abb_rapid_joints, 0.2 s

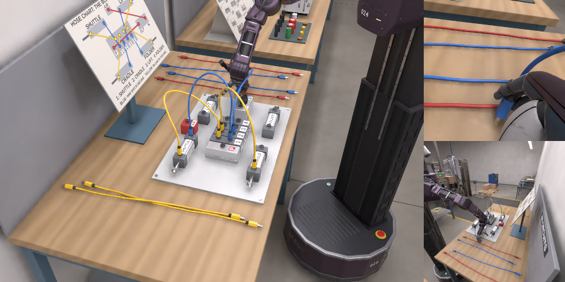R joints 69 30 -131 61 83 -73 -147, 436 -353 895, 28 -39 -87, -92 -36 -13, 81, tips 13 -11 103, 18 87 105, 3 88 105, -10 89 102, -24 85 88. Torso joints 872. Base. Camera 1180 922 1839, -35 -69 -64, -89 46 -1
MoveAbsJ [69.0,30.3,-130.9,60.9,82.8,-73.1,-147.3], vmax, fine, tool0;
g_MoveTo 80.6;
Set_thumb [12.9,-10.6,103.0];
Set_index [17.6,86.5,104.6];
Set_middle [3.2,88.3,105.4];
Set_ring [-10.1,88.6,102.2];
Set_little [-23.6,84.6,87.6];
Set_torso [872.5];
Set_base [0.0,0.0,0.0];

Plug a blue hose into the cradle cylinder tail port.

g_MoveTo 80.1;
Set_thumb [12.9,-10.5,103.0];
Set_index [16.9,85.9,104.7];
Set_middle [3.8,87.6,105.5];
Set_ring [-10.0,90.0,101.9];
Set_little [-23.8,87.6,85.5];
Set_base [0.0,0.1,0.0];
